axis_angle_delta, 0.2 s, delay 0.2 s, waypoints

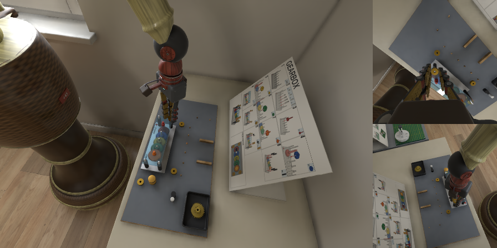R 605 -33 97, -1 0 -100, 65 -76 0, 20. Base. Camera 661 -419 606, 0 57 -82, 99 8 6

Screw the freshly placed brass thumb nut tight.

position: -0.1 0.0 0.0; rotation: 0.00 0.00 -1.00 55.5; gripper: 1.7
base: 0.1 0.0 0.0
